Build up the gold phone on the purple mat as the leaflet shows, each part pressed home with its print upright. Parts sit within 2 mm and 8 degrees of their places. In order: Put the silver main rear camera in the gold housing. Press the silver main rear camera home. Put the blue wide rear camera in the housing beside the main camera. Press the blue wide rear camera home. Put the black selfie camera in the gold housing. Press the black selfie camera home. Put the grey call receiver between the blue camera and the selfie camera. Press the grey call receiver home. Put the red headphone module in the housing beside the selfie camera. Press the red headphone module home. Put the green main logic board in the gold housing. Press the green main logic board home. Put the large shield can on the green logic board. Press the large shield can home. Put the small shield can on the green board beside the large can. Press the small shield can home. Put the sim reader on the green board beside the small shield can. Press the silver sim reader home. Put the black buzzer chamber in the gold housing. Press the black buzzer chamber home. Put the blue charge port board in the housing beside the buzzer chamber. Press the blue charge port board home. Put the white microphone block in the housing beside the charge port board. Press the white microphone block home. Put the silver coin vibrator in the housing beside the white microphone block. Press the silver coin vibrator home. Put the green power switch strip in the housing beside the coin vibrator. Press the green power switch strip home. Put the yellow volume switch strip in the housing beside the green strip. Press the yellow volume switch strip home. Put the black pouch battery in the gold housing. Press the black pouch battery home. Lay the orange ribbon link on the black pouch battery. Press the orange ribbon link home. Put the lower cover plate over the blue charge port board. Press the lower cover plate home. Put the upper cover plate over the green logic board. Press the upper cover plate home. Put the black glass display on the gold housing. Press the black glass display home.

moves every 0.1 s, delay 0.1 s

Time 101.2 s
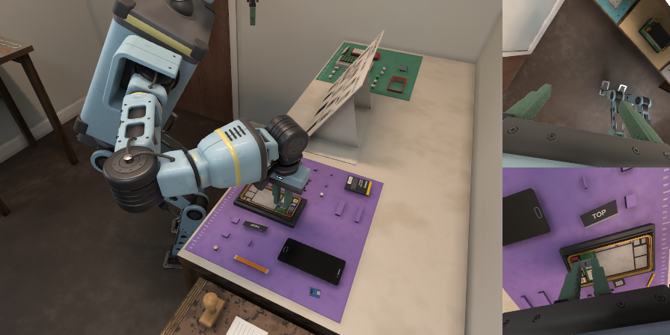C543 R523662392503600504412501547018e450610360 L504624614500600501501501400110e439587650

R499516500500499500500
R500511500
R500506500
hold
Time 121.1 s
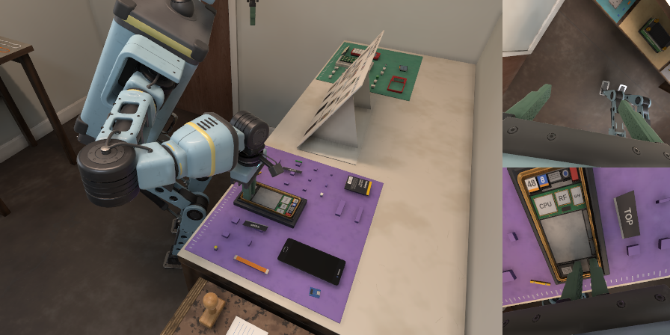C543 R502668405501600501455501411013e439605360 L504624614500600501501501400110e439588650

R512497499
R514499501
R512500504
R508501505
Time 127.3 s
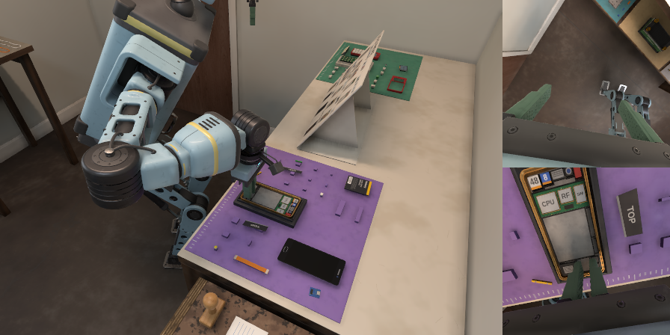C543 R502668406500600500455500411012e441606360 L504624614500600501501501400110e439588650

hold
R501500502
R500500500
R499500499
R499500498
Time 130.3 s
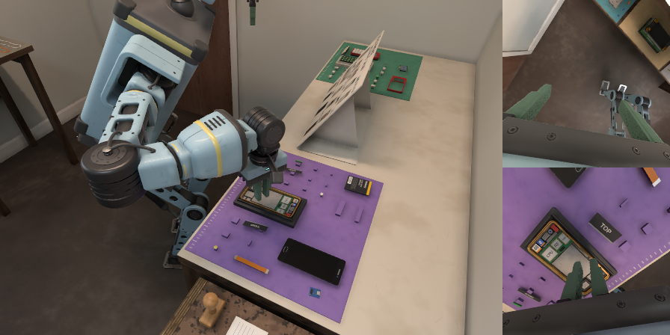C543 R511660395501600501411502454013e442605360 L504624614500600501501501400110e439588650

R519500461499546500500
R519500462500547500500
R519500461500547500500
R520500461499546500500
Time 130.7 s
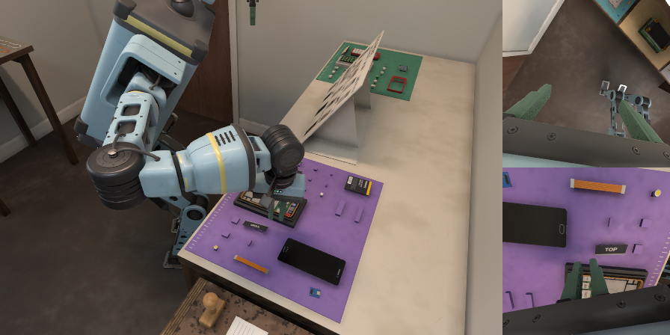C543 R520661378501600501403500523013e443607360 L504624614500600501501501400110e439588650

R520500461499546499500
R519501461499546499500
R518501460499547500500e518508502
R519503460499547500500e521507504
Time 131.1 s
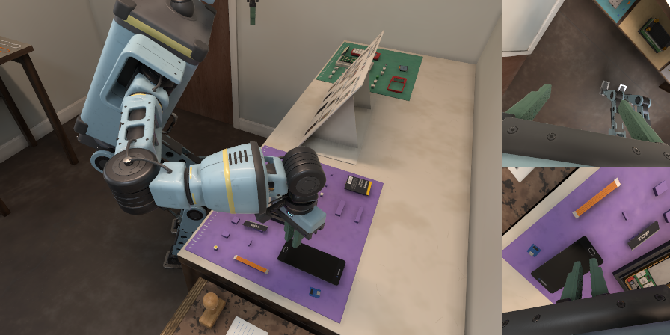C543 R528661360501600501441500581013e450611360 L504624614500600501501501400110e439588650

R519505461499546499500
R517512464499542499500
R514515468499537500500
R511515476499528500500
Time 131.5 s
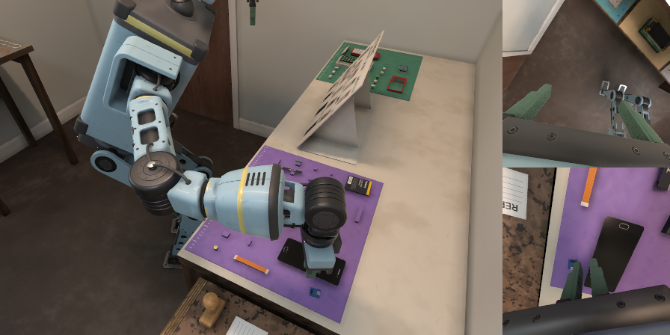C543 R536664344501600501505499600013e459615363 L504624614500600501501501400110e439588650

R508512484499519499500
R504507492499510499500
hold
hold
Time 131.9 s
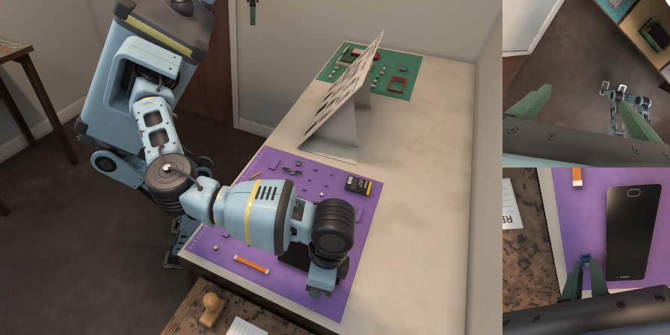C543 R539669338501600500529499596013e465618365 L504624614500600501501501400110e439588650

hold
R500505500500499500506
R500510500
R500510500
R501506500
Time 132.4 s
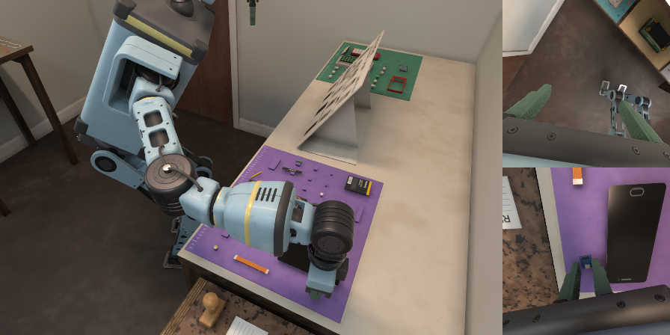C543 R539671338501600500528499596019e465618365 L504624614500600501501501400110e439588650

R500503500
R500501500
hold
hold
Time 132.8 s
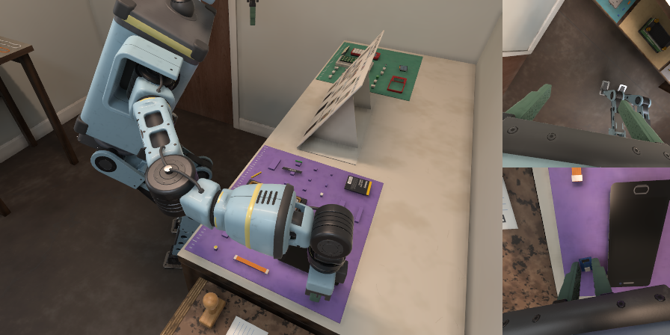C543 R539673338501600500528499596019e465619365 L504624614500600501501501400110e439588650

R500500500500500500489
hold
hold
hold
R500497500
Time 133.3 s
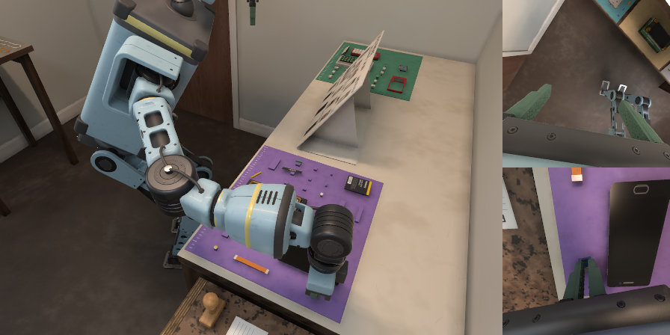C543 R539673338502600500528499596009e465619365 L504624614500600501501501400110e439588650

R500491500
R500484500
R500478500
R498476504500497500500
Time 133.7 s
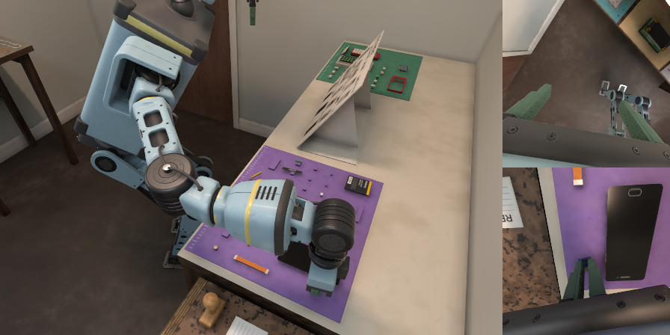C543 R539668338501600500528499596009e466618365 L504624614500600501501501400110e439588650

R496480509500490500500
R493487516500480501500
R488493524500470501500
R485498531500463500500
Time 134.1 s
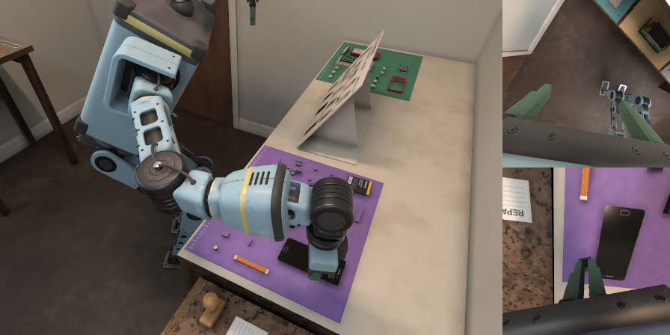C543 R536660343501600500506500600009e463615363 L504624614500600501501501400110e439588650

R482499536500457500500
R481500538501454501500
R480500538501453501500
R480501539501453501500
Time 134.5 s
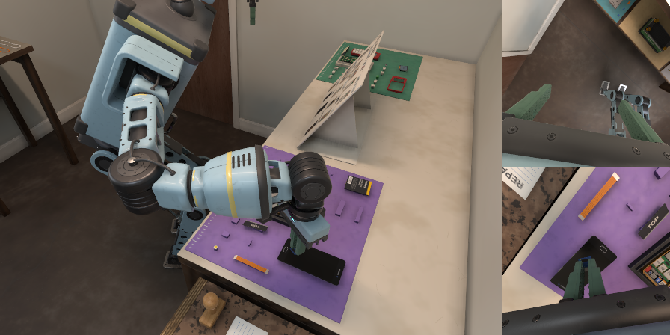C543 R528660359501600500444501583009e452611361 L504624614500600501501501400110e439588650

R480500539501453500500
R480500538501453500500
R480500538501454501500
R480500538501454501500
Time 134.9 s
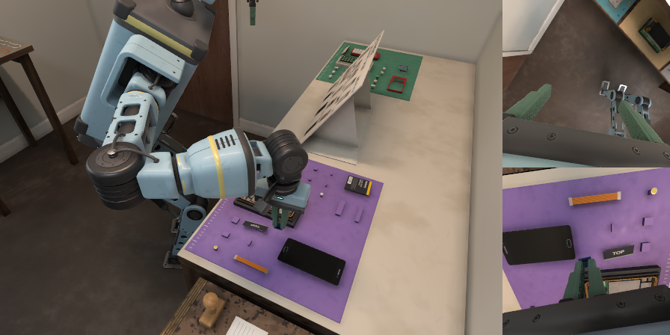C543 R519660376501600500403501526009e443607360 L504624614500600501501501400110e439588650

R480500537501454500500
R480500537501453500500
R480500537500453500500e497499500
R482500535500455500500e499503499
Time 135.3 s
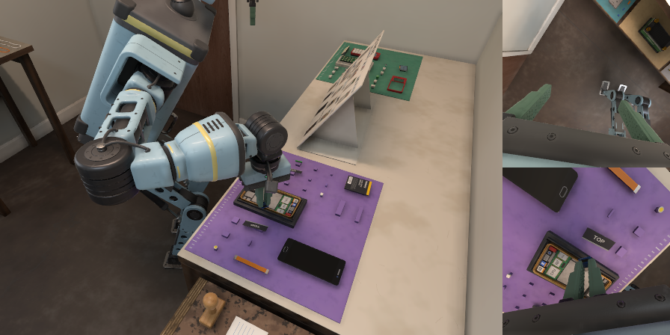C543 R510660392501600500410501456009e439604360 L504624614500600501501501400110e439588650

R483500532501459500500
R486503526501467501500
R490508519501477501500
R495513511501486500500
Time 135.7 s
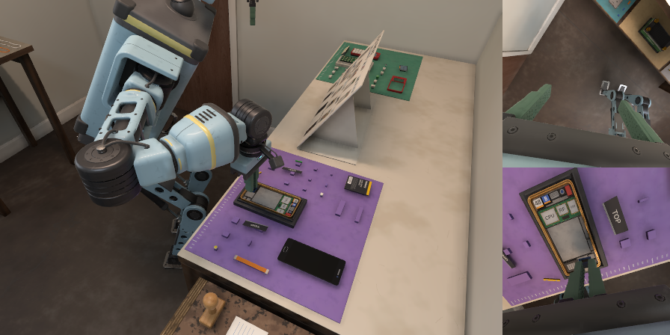C543 R503660405501600501448501415009e439604360 L504624614500600501501501400110e439588650

R498517504
R499516500500499500500
R500511500
R500505500
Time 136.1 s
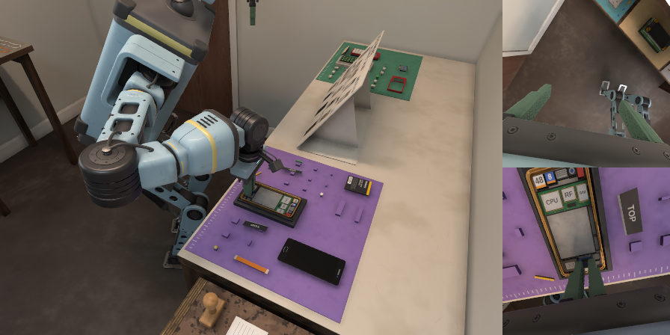C543 R502667407501600501456502410009e440605360 L504624614500600501501501400110e439588650

R500502500
hold
hold
R500500500500500500505
hold
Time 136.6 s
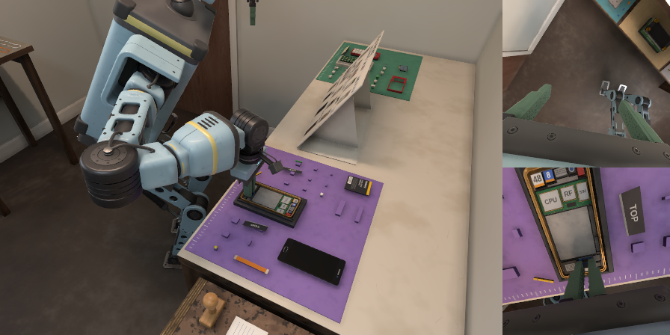C543 R502668407501600502455502411009e440605360 L504624614500600501501501400110e439588650

hold
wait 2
R500497499
R501494500
R503496505
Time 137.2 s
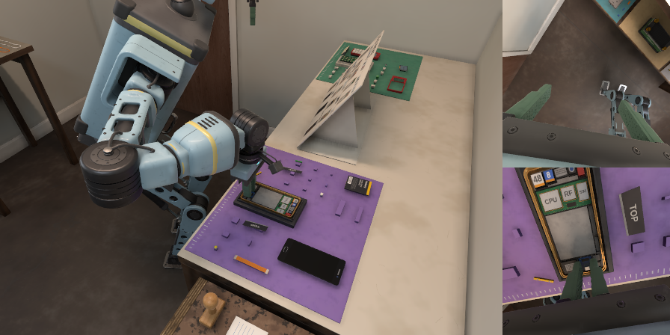C543 R502667407501600502455502410014e440605360 L504624614500600501501501400110e439588650

R505500509
R504504506
R502508502
R500511500
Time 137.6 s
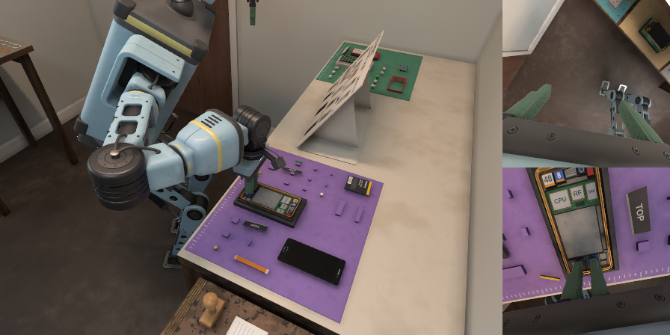C543 R504667410501600501455502410014e443607360 L504624614500600501501501400110e439588650

R500512500
R500513500
R500513500500500501500
hold
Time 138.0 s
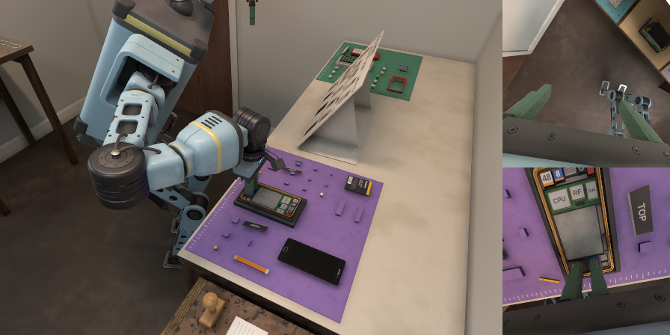C543 R504668410502600501455502411014e443607360 L504624614500600501501501400110e439588650

hold
R500500500
R502489500
R511482499
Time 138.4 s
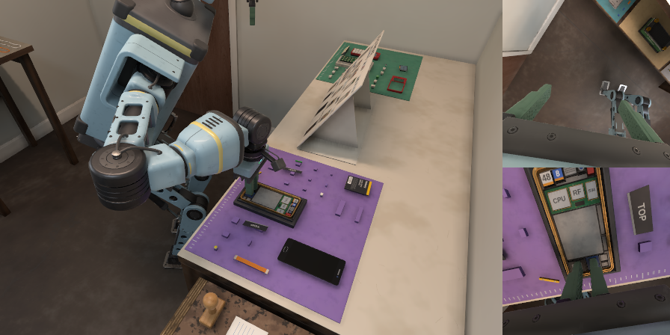C543 R504668410501600501455501411014e444608360 L504624614500600501501501400110e439588650

R522482500
R538488500
R551493499500501500500
R556497499
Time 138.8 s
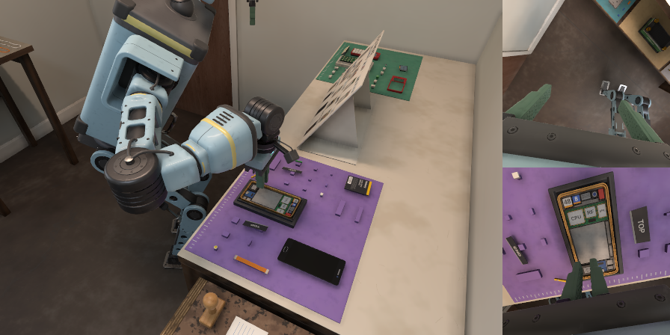C543 R514661410501600501455502411014e453612361 L504624614500600501501501400110e439588650

R556500499e546517517
R556506499e545512520
R554510499e540512521
R543513499
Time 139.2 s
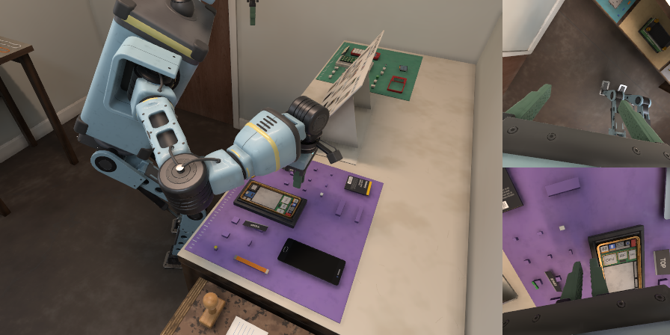C543 R538661409501600502455502411014e473620368 L504624614500600501501501400110e439588650

R529513499
R515507499
hold
hold
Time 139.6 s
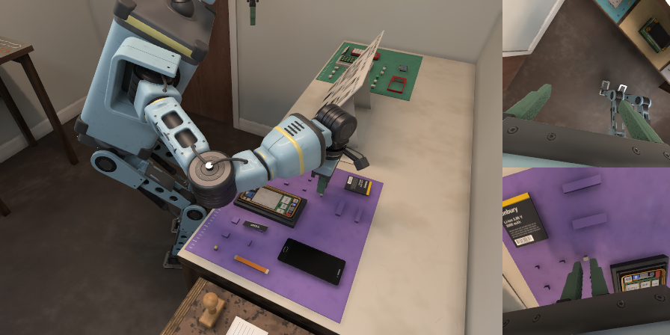C543 R552666409501600501455501411014e483624374 L504624614500600501501501400110e439588650

hold
R500508500500500500505
R500515500
R500513500
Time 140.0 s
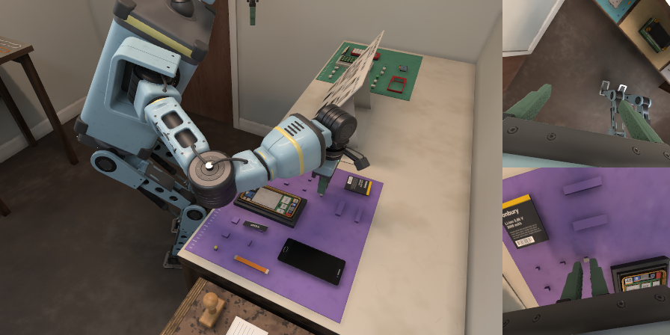C543 R552667409501600501455501411014e483624374 L504624614500600501501501400110e439588650

R500507499
hold
R500501500
hold
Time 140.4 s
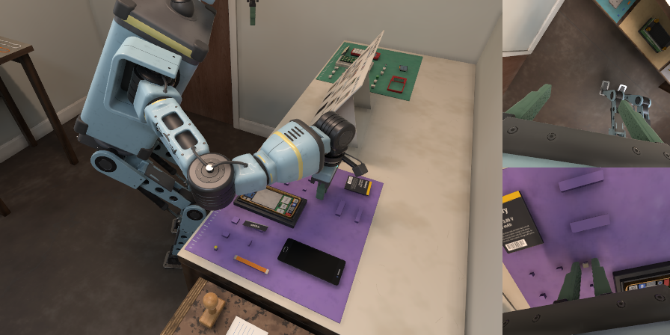C543 R552671409501600501455501411019e482625374 L504624614500600501501501400110e439588650

hold
R500500500500500500489
hold
hold
hold
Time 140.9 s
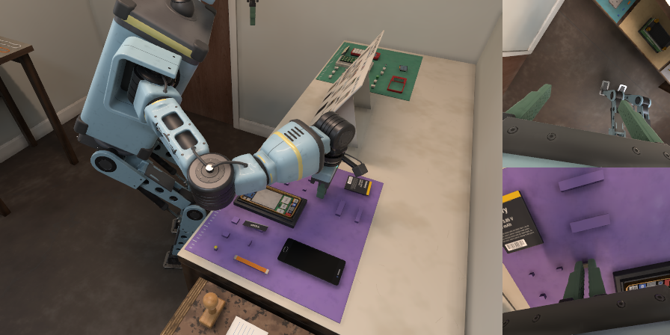C543 R552671409501600501455501411008e482626374 L504624614500600501501501400110e439588650

R501499500
R501494500
R500488500
R500480500
R498476500
